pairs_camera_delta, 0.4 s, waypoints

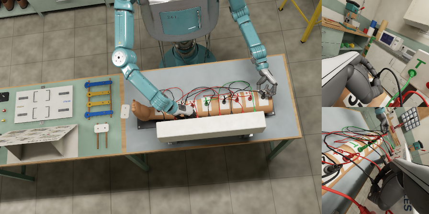R 128 64 1673, 15 59 79, 99 -13 -9, 0, tips 18 37 106, 19 57 108, 6 45 63. L 510 -52 1687, -34 93 15, -89 -37 27, 1, tips 18 -35 107, 19 -57 108, 7 -45 63. Base. Camera 1808, -13 -31 -94

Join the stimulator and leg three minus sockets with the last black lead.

R: position x=-3 y=+14 z=-6 rotation rx=-0.2 ry=+0.2 rz=+0.1 thumb thumb_x=+3 thumb_y=+23 thumb_z=-17 index index_x=+5 index_y=-23 index_z=-18 middle middle_x=+0 middle_y=+0 middle_z=+1 | L: position x=+0 y=+3 z=+16 rotation rx=+0.4 ry=+0.3 rz=+0.4 grip=-1 thumb thumb_x=+3 thumb_y=-25 thumb_z=-17 index index_x=+5 index_y=+23 index_z=-18 middle middle_x=+0 middle_y=+0 middle_z=+1 | base forward=+0 left=+0 turn_left=+0.0
